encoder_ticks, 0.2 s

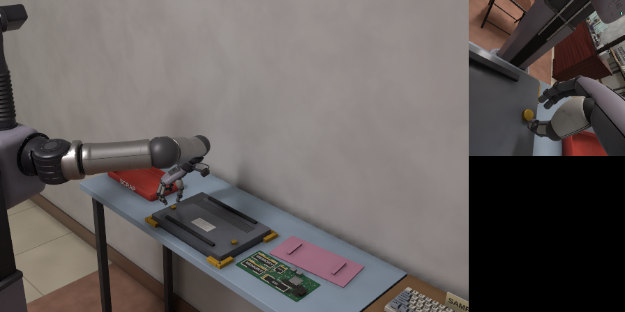R joints 100 56 60 78 132 90 55, 437 -262 59, 1 0 -100, -75 66 0, 28, tips 13 19 104, 20 59 105, 5 60 105, -8 34 56. Torso joints 745. Base. Camera -874 -1254 991, 78 45 -43, 51 -86 3
3182,2686,2728,2937,3547,3069,2669,28,13,19,104,20,59,105,5,60,105,-8,34,56,745,0,0,2048

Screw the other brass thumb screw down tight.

3190,2588,2721,2957,3455,3165,2463,27,13,20,104,20,59,105,5,59,105,-8,34,56,745,0,0,2048
